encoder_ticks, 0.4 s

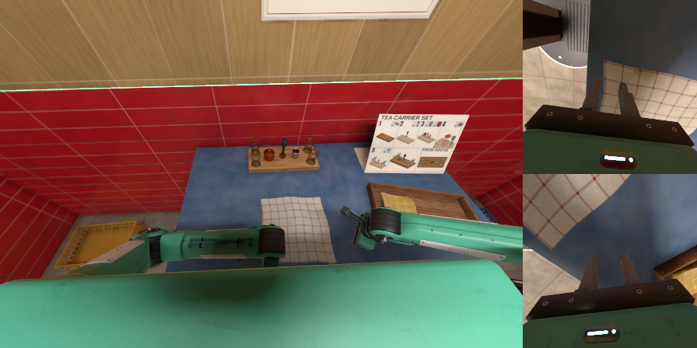R joints 39 79 -86 132 -142 66 8, 328 -375 75, 15 -9 -98, 85 -50 17, 34. L joints 32 14 -87 118 33 -103 4, 266 -40 58, 1 -1 -100, 100 -1 1, 30. Torso joints 828. Base. Camera 128 -6 751, 60 -2 -80, -4 -100 0
2488,2947,1070,3553,428,2794,2140,34,2416,2205,1062,3389,2425,874,2096,30,828,0,0,2048

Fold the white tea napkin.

2507,2906,1014,3591,444,2810,1999,34,2415,2205,1062,3388,2424,875,2095,30,829,0,0,2048
